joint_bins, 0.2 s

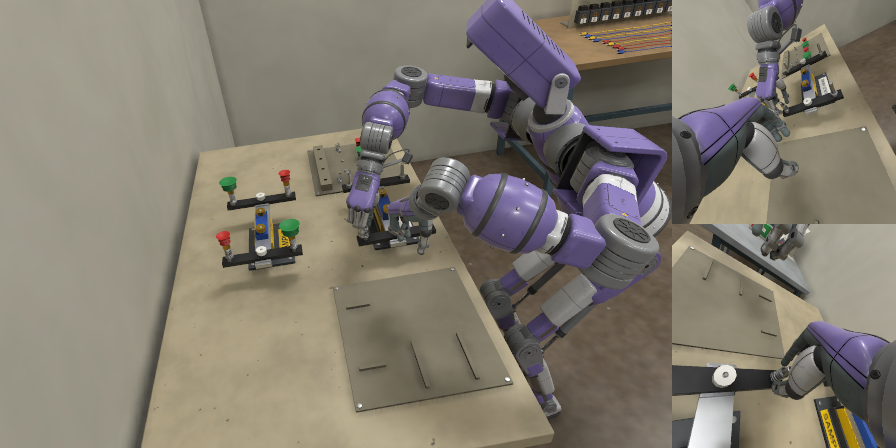R joints 134 23 -99 90 91 -47 8, 576 63 105, 10 0 -100, 49 87 5, 16, tips 15 25 124, 15 69 126, 6 44 74, -10 40 66. L joints 136 65 -82 94 119 -79 -35, 506 247 196, 0 0 -100, -38 93 0, 42, tips 15 -18 124, 24 -75 126, 6 -75 125, -10 -40 66. Torso joints 344. Base. Camera 706 982 825, -5 -80 -60, -99 13 -9

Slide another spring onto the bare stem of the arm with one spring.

131 128 132 127 133 123 126 42 128 128 128 128 128 128 128 128 128 128 128 128 128 128 128 128 128 128 128 110 128 128 128 128 128 128 128 128 128 128 128 128 128 128 128 128
